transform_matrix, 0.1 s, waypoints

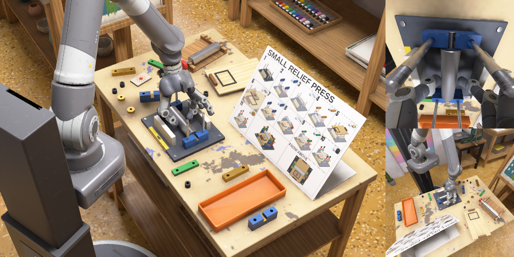R 470 -49 58, -10 -25 -96, 92 -38 0, 35, tips 0 -31 176, 30 95 176, 0 27 178, -30 94 176. Base. Camera -557 -835 1305, 57 41 -71, 58 -81 0
matrix: 0.368 0.924 -0.101 0.470 0.889 -0.381 -0.254 -0.049 -0.273 0.004 -0.962 0.058; gripper: 0.035; thumb: 0.000 -0.031 0.176; index: 0.030 0.095 0.176; middle: 0.000 0.027 0.178; ring: -0.030 0.094 0.176
base: 0.000 0.000 0.000

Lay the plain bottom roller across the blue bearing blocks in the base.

matrix: 0.369 0.924 -0.102 0.469 0.889 -0.383 -0.253 -0.049 -0.273 0.003 -0.962 0.078; gripper: 0.038; thumb: 0.000 -0.033 0.176; middle: 0.000 0.029 0.178
base: 0.000 0.000 0.001
